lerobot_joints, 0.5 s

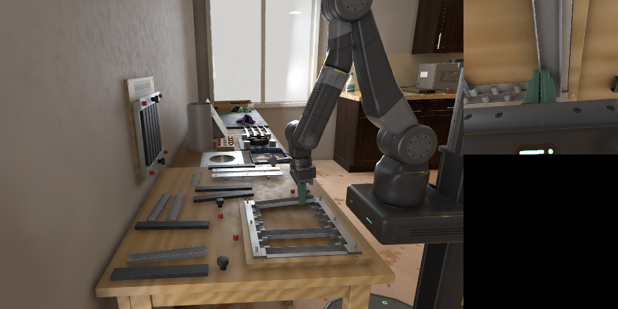R joints -3 36 122 0 27 3, 346 -49 39, -9 0 -100, 0 -100 0, 0. Torso joints 459. Base. Camera 591 824 464, -2 -96 -29, -100 3 -3
{"j1.pos": -3.1, "j2.pos": 36.5, "j3.pos": 121.7, "j4.pos": 0.5, "j5.pos": 26.7, "j6.pos": 2.7, "grip.pos": 0, "t1.pos": 458.8, "forward.pos": 0.0, "left.pos": 0.0, "turn_left.pos": 0.0}

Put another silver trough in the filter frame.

{"j1.pos": -2.9, "j2.pos": 39.0, "j3.pos": 123.7, "j4.pos": 0.5, "j5.pos": 18.8, "j6.pos": 2.0, "grip.pos": 0, "t1.pos": 458.9, "forward.pos": 0.0, "left.pos": 0.1, "turn_left.pos": 0.0}
